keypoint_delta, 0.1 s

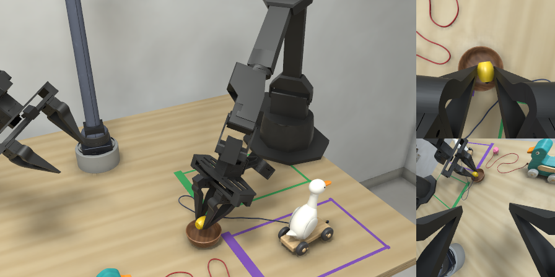R -243 408 627, 69 72 -6, -42 33 -85, 66. L -6 558 628, -32 92 -21, -55 0 84, 21. Camera 594, 0 52 86, 100 0 0

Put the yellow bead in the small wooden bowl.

R500500500500500500500500500 L500512496501501494497500502
